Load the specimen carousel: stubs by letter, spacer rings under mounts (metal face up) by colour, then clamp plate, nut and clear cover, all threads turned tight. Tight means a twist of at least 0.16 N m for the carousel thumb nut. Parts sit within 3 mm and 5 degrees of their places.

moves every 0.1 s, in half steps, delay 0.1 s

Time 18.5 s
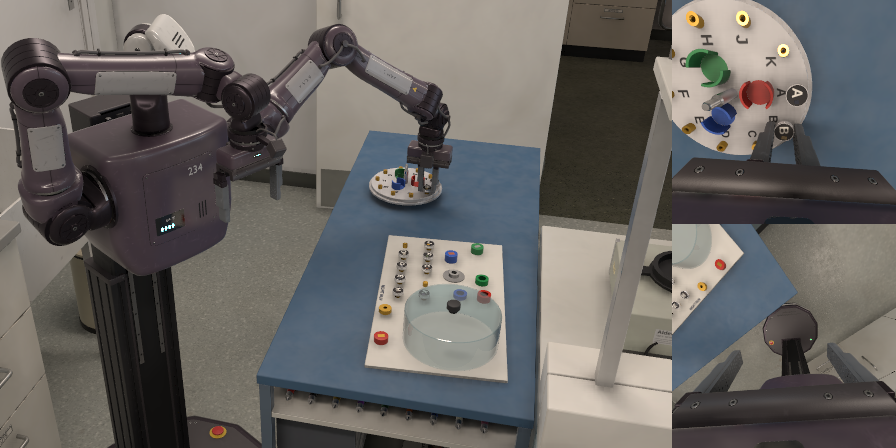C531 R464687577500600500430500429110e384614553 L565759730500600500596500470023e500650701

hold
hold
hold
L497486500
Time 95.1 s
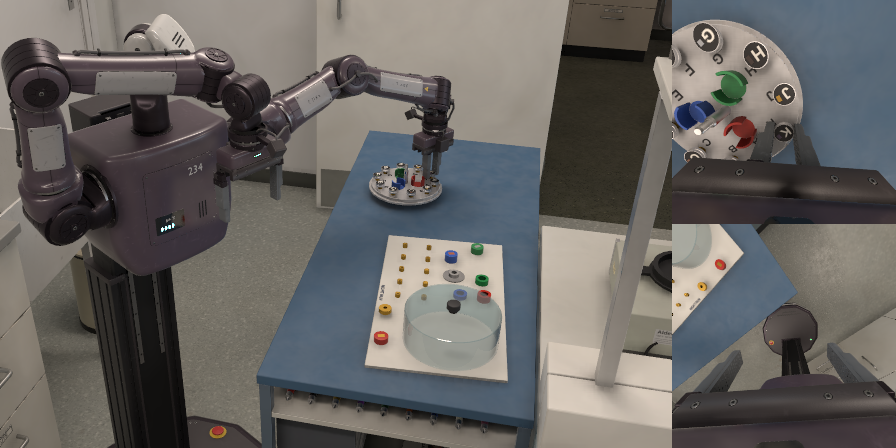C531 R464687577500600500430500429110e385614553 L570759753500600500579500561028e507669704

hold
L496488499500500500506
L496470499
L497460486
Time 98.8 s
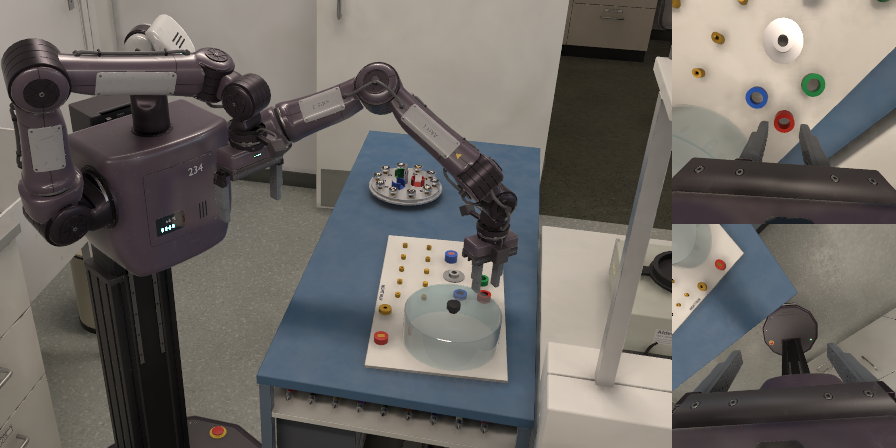C531 R464687577500600500430500429110e384614553 L586758618500600500590500544039e525657655

hold
hold
hold
L497502500
L497508500
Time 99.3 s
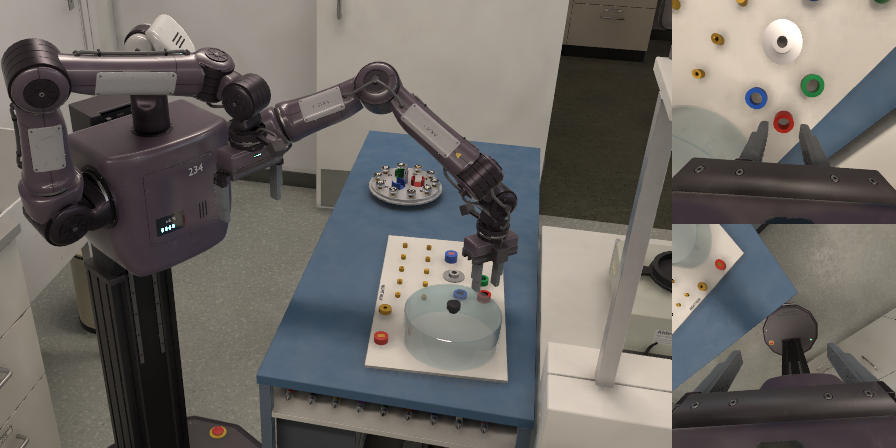C531 R464687577500600500430500429110e384614553 L586758618500600500590500544039e525657655

L497514500
L497516500
L496514499
L496510499
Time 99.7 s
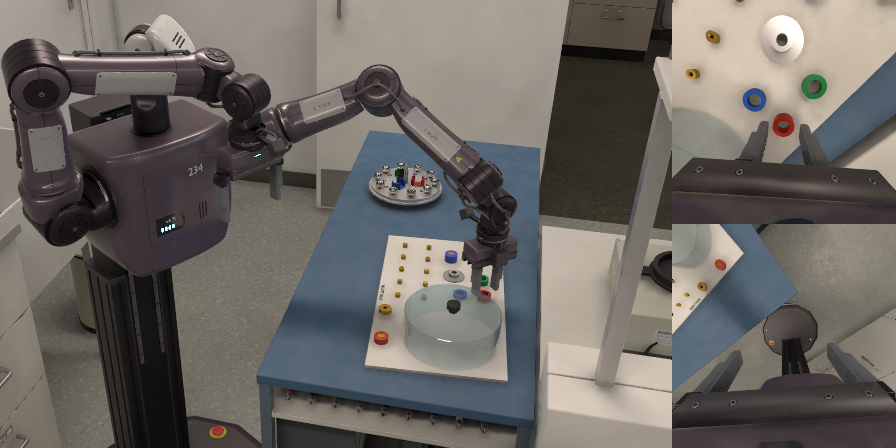C531 R464687577500600500430500429110e384614553 L586761618500600500590500544039e525659655

hold
L496500501
L497498500500500500460
hold
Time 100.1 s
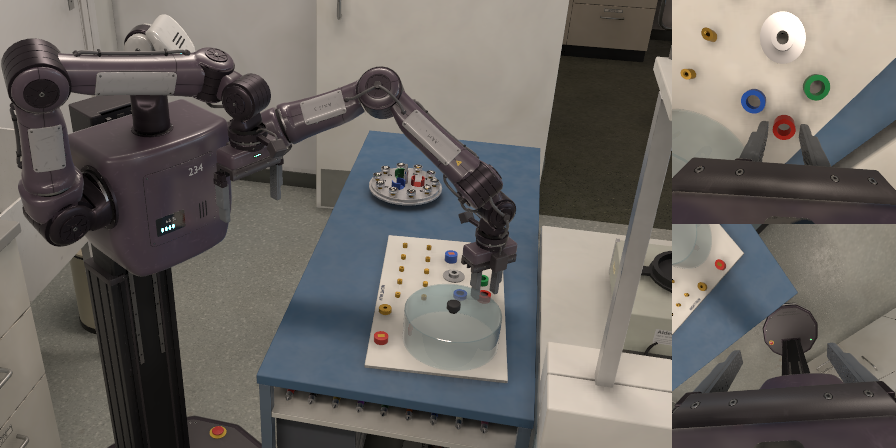C531 R464687577500600500430500429110e384614553 L586763618500600500590500544039e526659655

hold
L496498501
hold
hold
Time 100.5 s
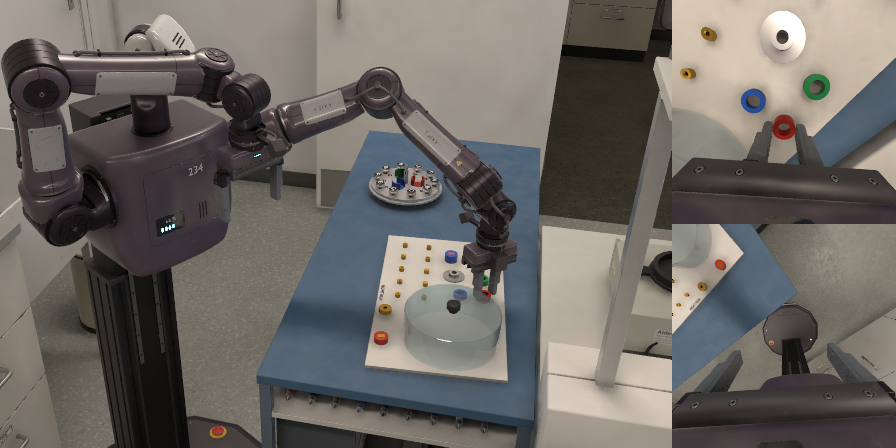C531 R464687577500600500430500429110e384614553 L586763618500600500590500544029e526659655

hold
hold
L497480506
L495460514
L489454537
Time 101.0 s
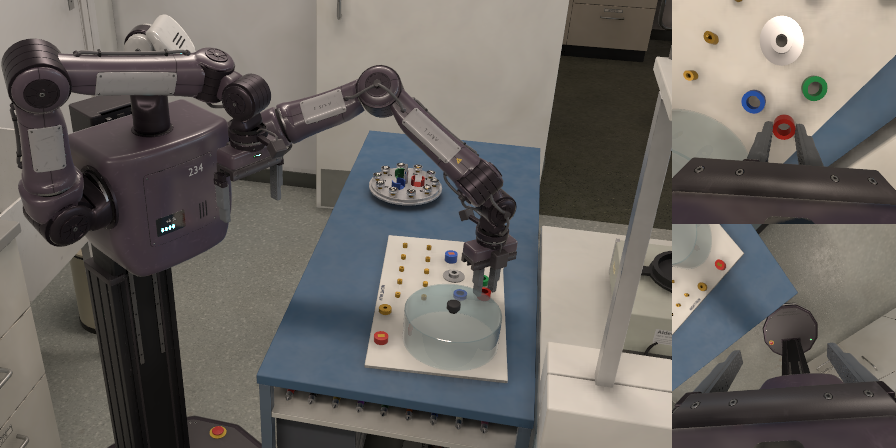C531 R464687577500600500430500429110e384614553 L586760619500600500590500544028e525659655

L483458564
L480466584
L479472597
L475478601
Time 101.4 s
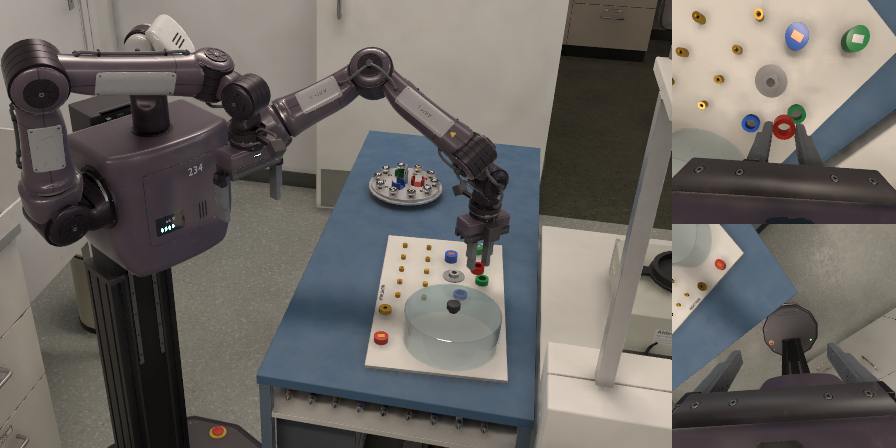C531 R464687578500600500430500429110e384614553 L583751636500600499590500544028e520653672

L475484601
L477488602e469496561
L477488602
L474490602
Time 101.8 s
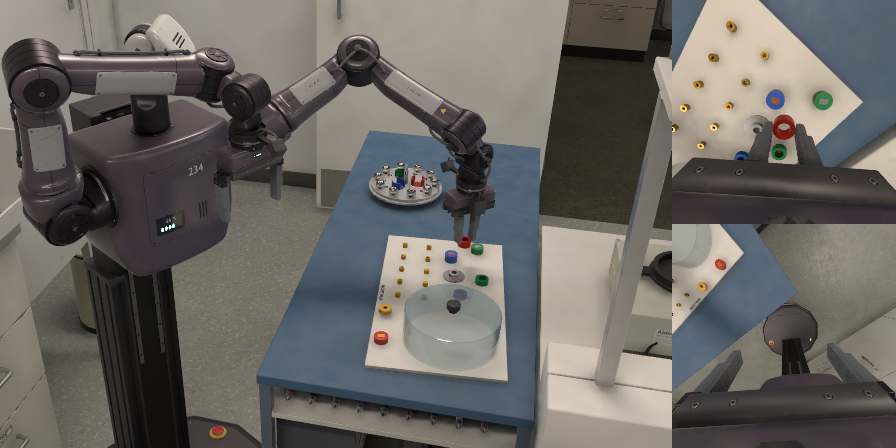C531 R464687577500600500430500429110e384614553 L578749656500600499590500544028e514652684

L474494602
L477494602
L477494602
L475496604
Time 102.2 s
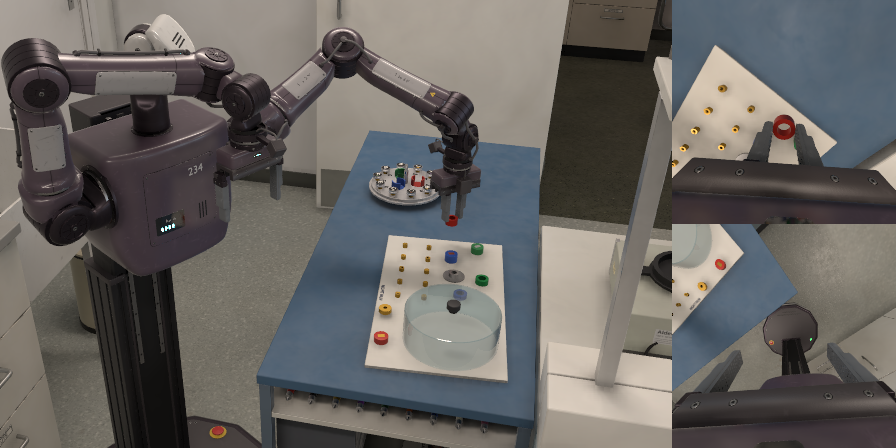C531 R464687577500600500430500429110e384614553 L573748682500600499590500544028e503652699

L474496602e471484516
L477496602
L477498602
L477500602
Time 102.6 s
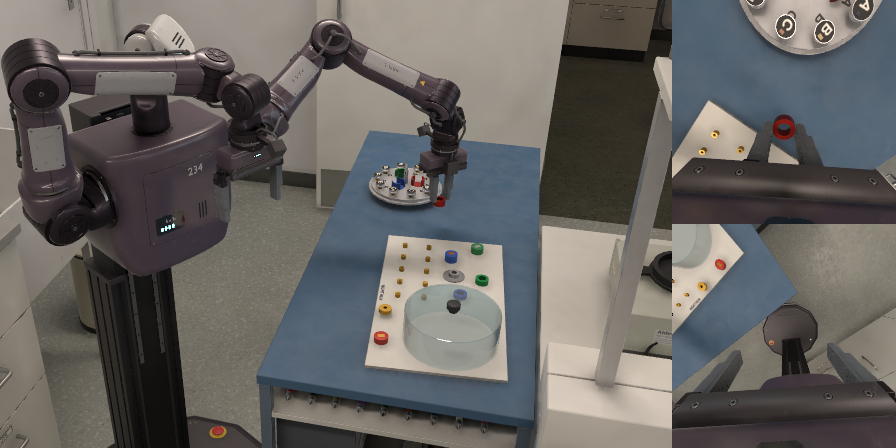C531 R464687577500600500430500429110e384614553 L569748701500600499590500544028e498649702

L477500602
L477500602
L475502601
L476502594
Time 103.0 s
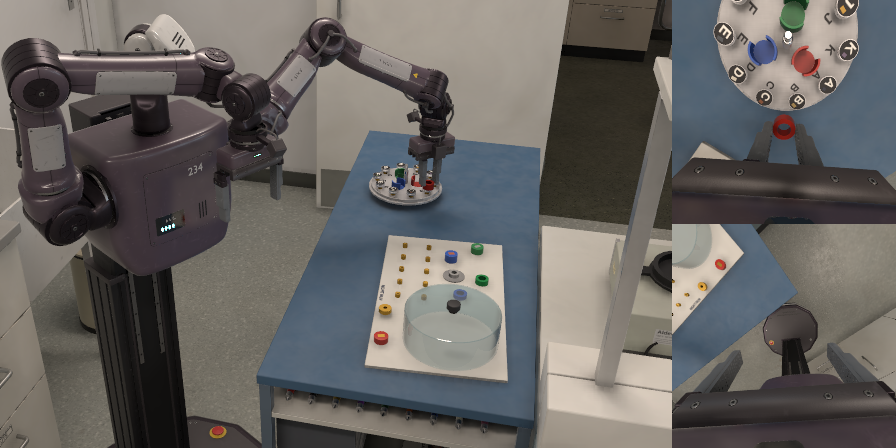C531 R464687577500600500430500429110e384614553 L564748724500600499590500544028e494649704

L479504585
L483504567
L488502544
L492500523
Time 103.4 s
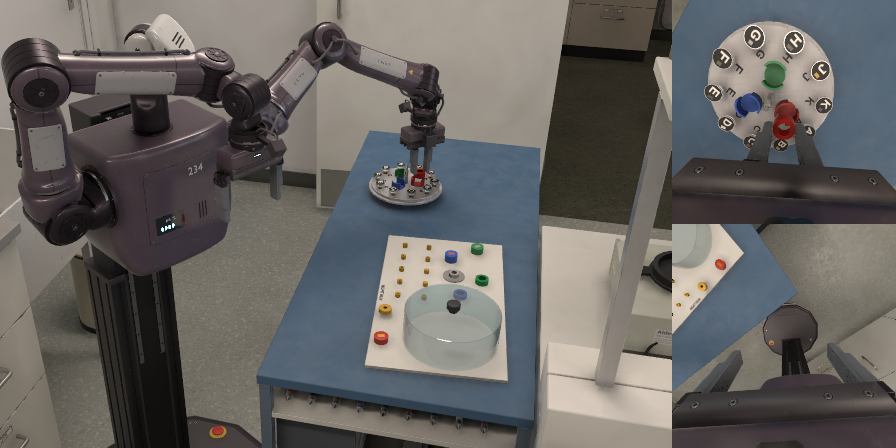C531 R464687578500600500430500429110e384614553 L560750741500600500590500544028e494652706

hold
hold
hold
hold
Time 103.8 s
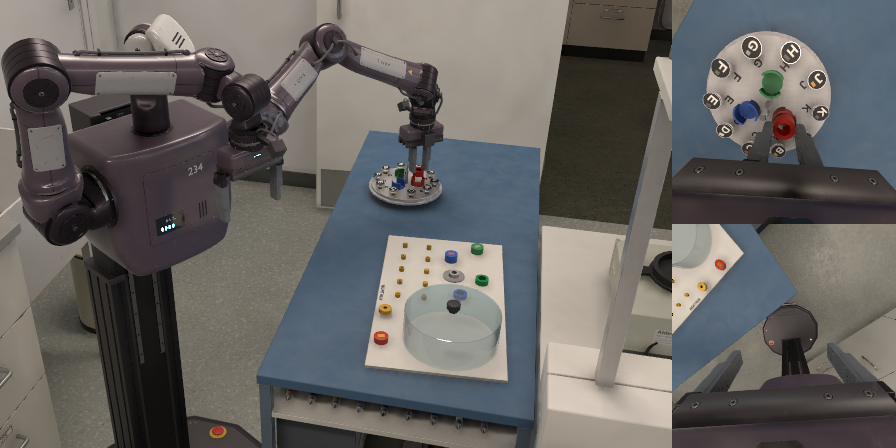C531 R464687577500600500430500429110e384614553 L560750743500600500590500544028e495652706

hold
L497500500
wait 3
L497502497
L497508497
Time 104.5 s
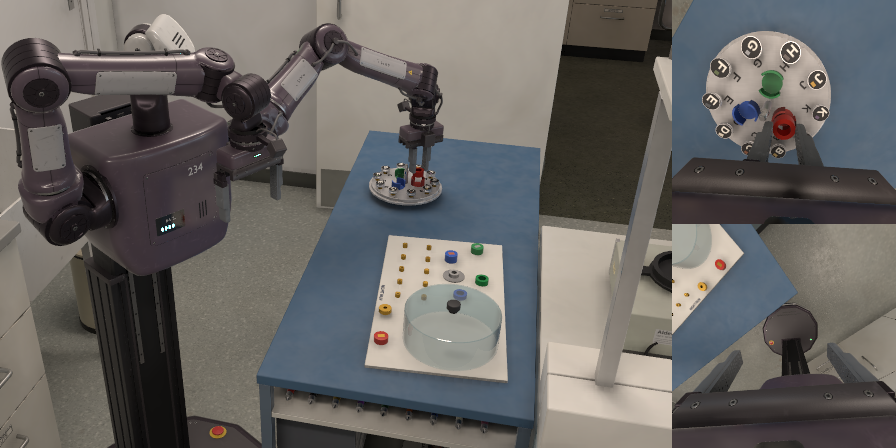C531 R464687577500600500430500429110e384614553 L560750743500600500590500544028e495653707

L497512500
L497514500
L497514500
L497512500
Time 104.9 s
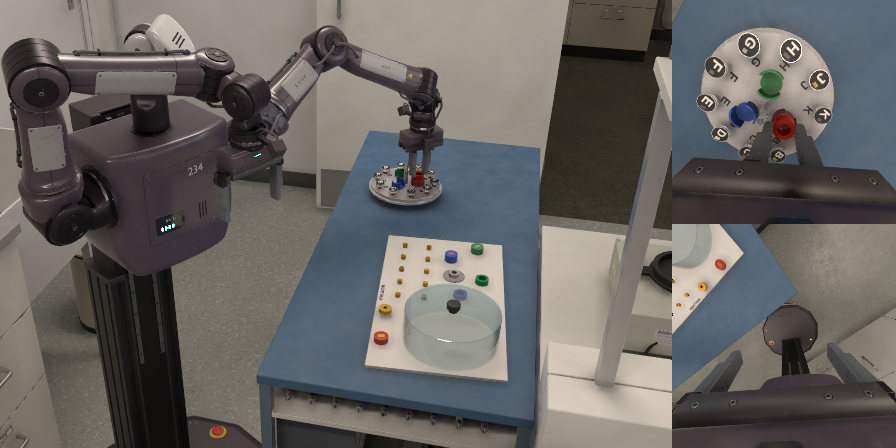C531 R464687577500600500430500429110e384614553 L560753743500600500590500544028e495654707

L497508500
hold
L496500499
hold
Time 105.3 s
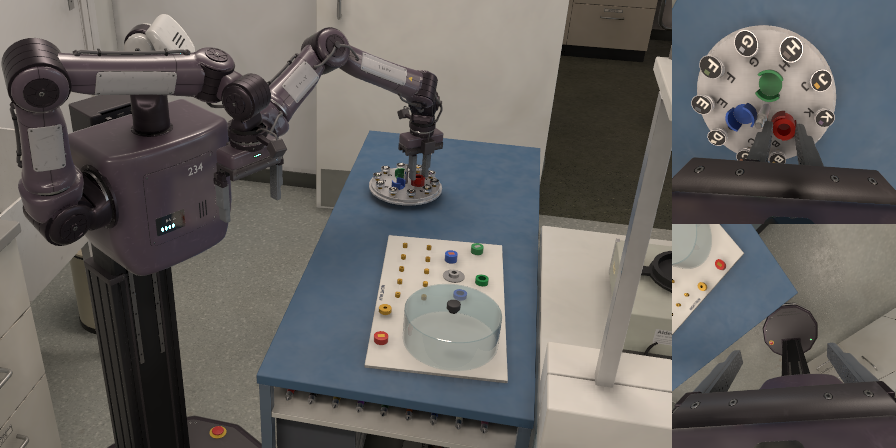C531 R464687577500600500430500429110e384614553 L560755743500600500590500544028e496655707

hold
hold
L497498500500502500511
hold
L497498500
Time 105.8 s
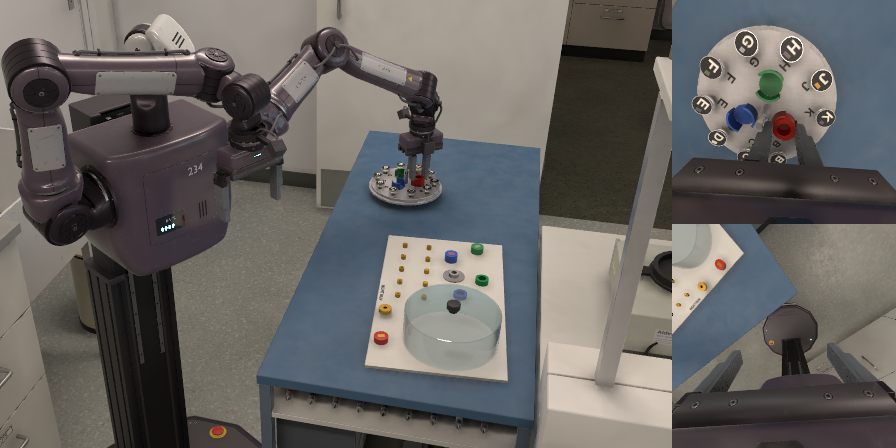C531 R464687577500600500430500429110e384614553 L560755743500600500590500543028e496655707

hold
hold
hold
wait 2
L497478497
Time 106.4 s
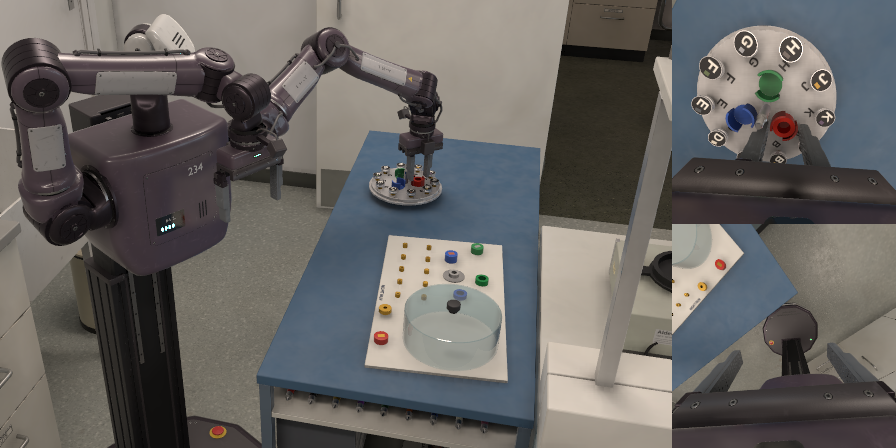C531 R464687577500600500430500429110e384614553 L560755743500600500590500543039e496655707

L500456489
L504448467
L510452443
L517464422500504500500
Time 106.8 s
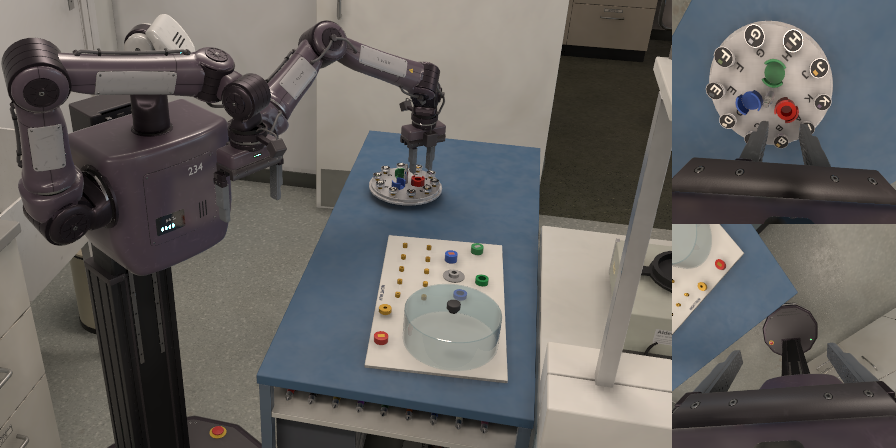C531 R464687577500600500430500429110e384614553 L562746736500600500590500543039e494649705

L521476406500506500500
L522488402500506500500
L521496401500506500500e515492481
L521500401500506500500
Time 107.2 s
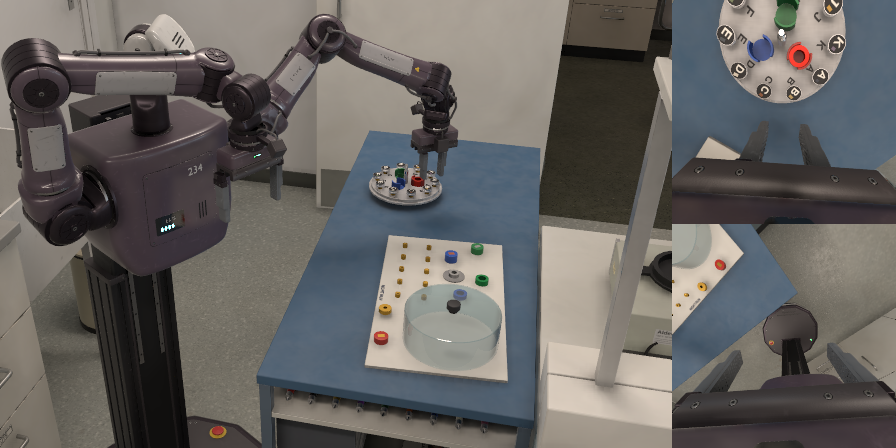C531 R464687577500600500430500429110e385614553 L567743715500600501592500539039e495646701

L522504399
L522508399499504499500
L521510401499506499500
L522510402500506500500
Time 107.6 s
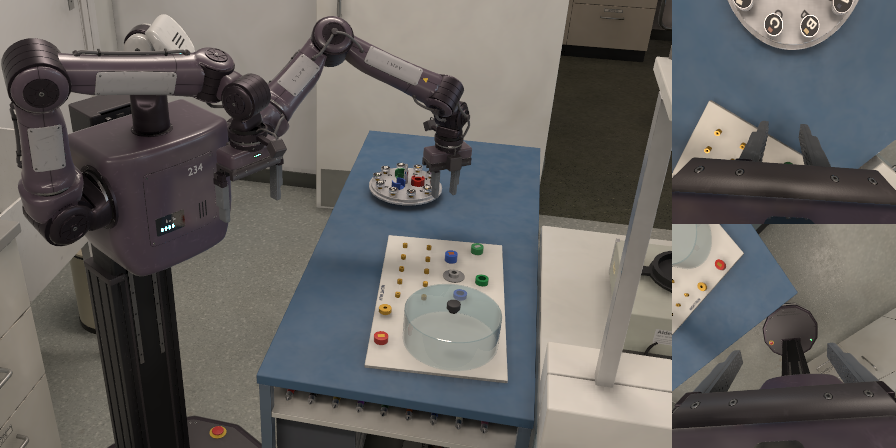C531 R464687577500600500430500429110e384614553 L572744695500600501593500536039e499647699

L521514401499506501500
L522516402499506499500
L522516402499506499500e543512455
L521516403500506500500
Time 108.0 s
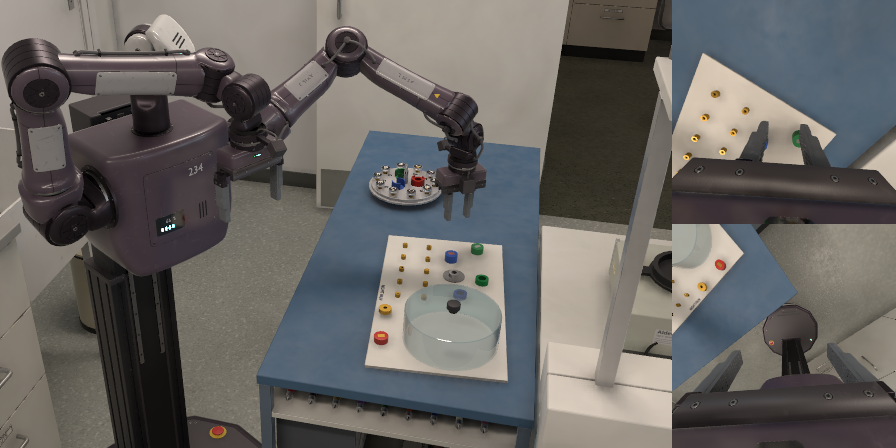C531 R464687577500600500430500429110e384614553 L578748673500600500595500532039e507650693

L521518403500506500500
L522520402499506499500
L522520402499506499500
L518520409499506499500
